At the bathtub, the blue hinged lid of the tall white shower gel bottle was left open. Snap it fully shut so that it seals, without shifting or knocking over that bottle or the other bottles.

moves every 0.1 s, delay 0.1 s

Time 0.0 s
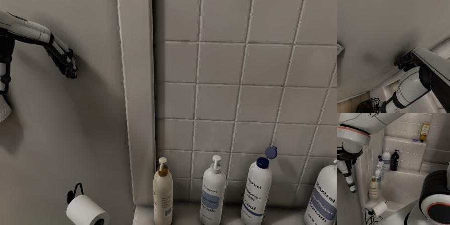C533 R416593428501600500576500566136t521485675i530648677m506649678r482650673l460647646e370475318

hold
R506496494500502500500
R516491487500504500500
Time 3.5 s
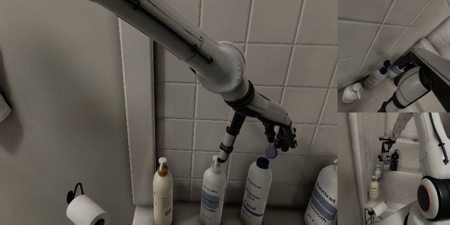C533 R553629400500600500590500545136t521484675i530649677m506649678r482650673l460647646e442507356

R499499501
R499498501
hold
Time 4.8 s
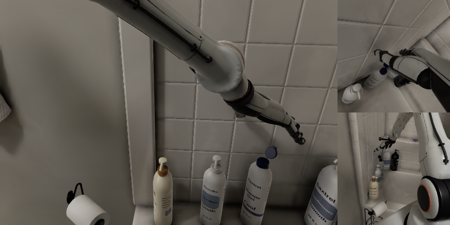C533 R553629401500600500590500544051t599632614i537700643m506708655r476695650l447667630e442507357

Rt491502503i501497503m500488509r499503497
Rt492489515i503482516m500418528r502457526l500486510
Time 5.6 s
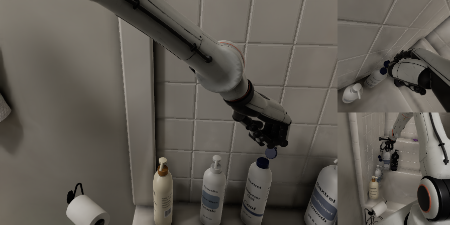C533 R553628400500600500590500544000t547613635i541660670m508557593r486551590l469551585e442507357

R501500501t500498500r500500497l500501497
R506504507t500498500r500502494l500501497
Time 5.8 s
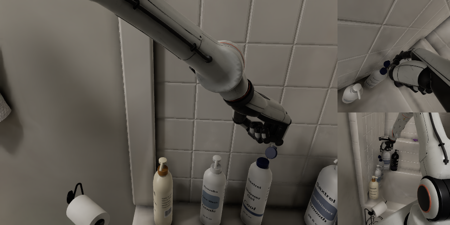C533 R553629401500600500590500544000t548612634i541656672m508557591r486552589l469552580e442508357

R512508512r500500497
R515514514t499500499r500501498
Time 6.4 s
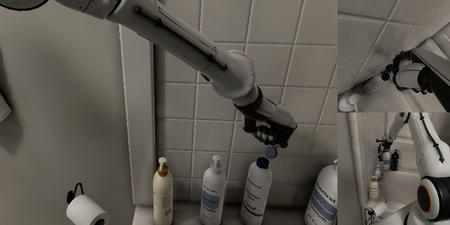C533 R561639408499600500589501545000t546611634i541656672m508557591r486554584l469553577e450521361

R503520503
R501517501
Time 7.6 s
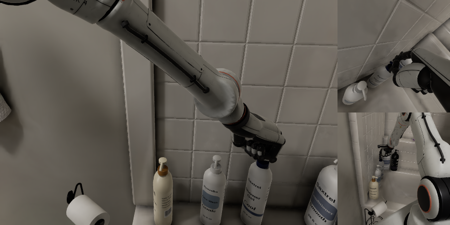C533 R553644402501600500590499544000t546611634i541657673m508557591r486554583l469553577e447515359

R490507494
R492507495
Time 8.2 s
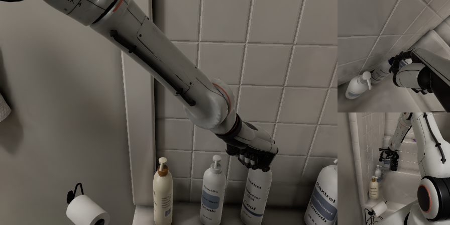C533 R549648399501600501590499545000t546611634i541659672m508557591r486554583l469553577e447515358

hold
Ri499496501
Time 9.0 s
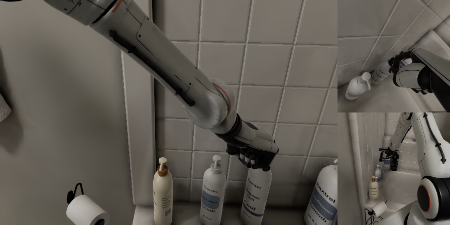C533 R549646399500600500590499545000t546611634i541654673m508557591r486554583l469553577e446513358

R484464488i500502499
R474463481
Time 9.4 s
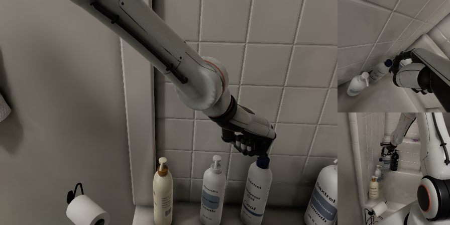C533 R541631394501600500590499544000t546611634i541655672m508557591r486554583l469553577e435498353

R467484476
R474490481
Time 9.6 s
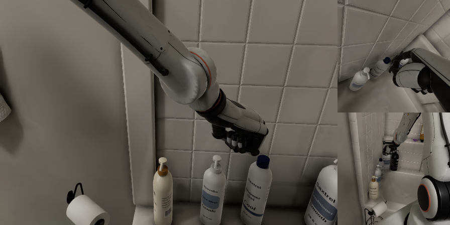C533 R534626388501600500590499544000t546611634i541656672m508557591r486554583l469553577e429492350

R485497490
R494501496
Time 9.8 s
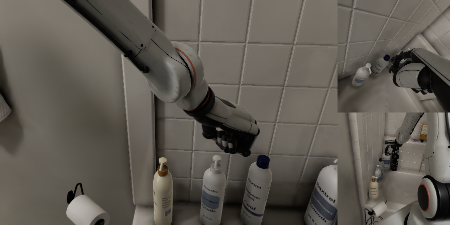C533 R530624385501600500590499544000t546611634i541656672m508557591r486554583l469553577e427490348

hold
hold
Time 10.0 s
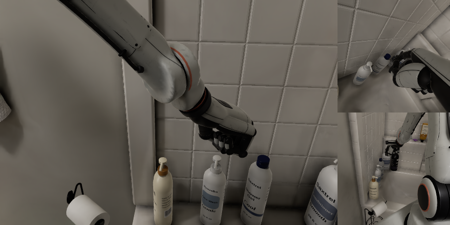C533 R529625384500600500590500544000t546611634i541656672m508557591r486554583l469553577e427490348

hold
hold
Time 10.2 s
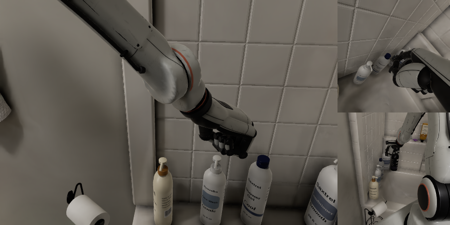C533 R529625384500600500590500545000t546611634i541656672m508557591r486554583l469553577e427491348

R499499499
hold
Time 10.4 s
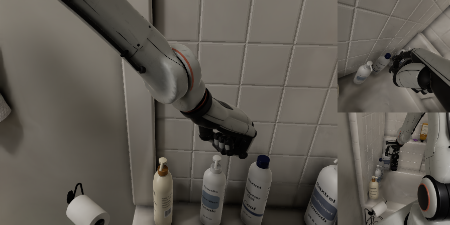C533 R529625384500600500590500545000t546611634i541656672m508557591r486554583l469553577e427491348

R499499499
hold
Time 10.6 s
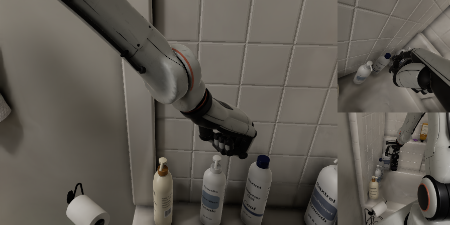C533 R529625384500600500590500545000t546611634i541656672m508557591r486554583l469553577e427491348

hold
hold
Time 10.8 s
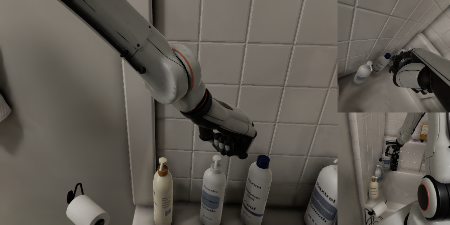C533 R529625384500600500590500545000t546611634i541656672m508557591r486554583l469553577e427491348

hold
hold
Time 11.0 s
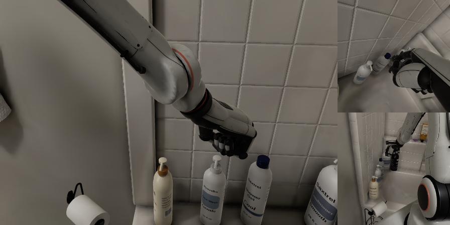C533 R529625384500600500590500545000t546611634i541656672m508557591r486554583l469553577e427491348

done
